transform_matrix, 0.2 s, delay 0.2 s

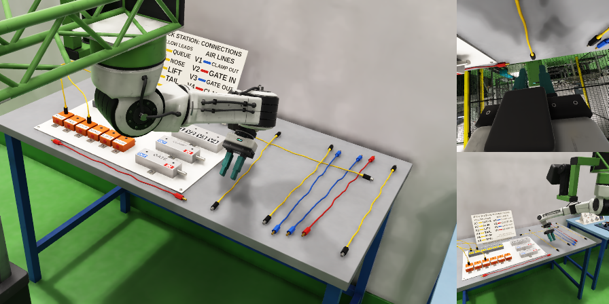R 783 -8 930, -71 -4 -71, 5 -100 0, 26. Base. Camera -378 -591 1813, 76 39 -53, 50 -86 8
matrix: 0.705 0.053 -0.707 0.783 0.037 -0.999 -0.037 -0.008 -0.708 0.000 -0.706 0.930; gripper: 0.026
base: 0.000 0.000 0.000

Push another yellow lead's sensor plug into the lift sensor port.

matrix: 0.707 0.052 -0.706 0.762 0.036 -0.999 -0.038 -0.010 -0.707 0.001 -0.708 0.917
